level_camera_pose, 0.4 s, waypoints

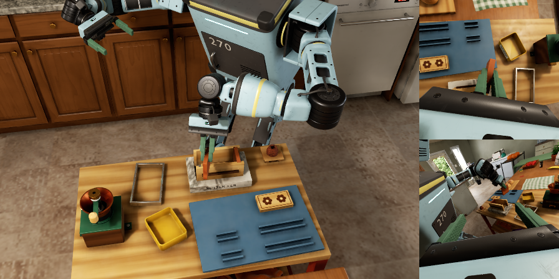R -306 732 1183, 77 20 -60, -63 13 -77, 110. L -10 890 813, -8 87 -49, -99 0 15, 11. Base. Camera 1081, 0 71 70, 100 0 0
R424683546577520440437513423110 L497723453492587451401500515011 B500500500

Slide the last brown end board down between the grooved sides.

L491725473506587451401499487000
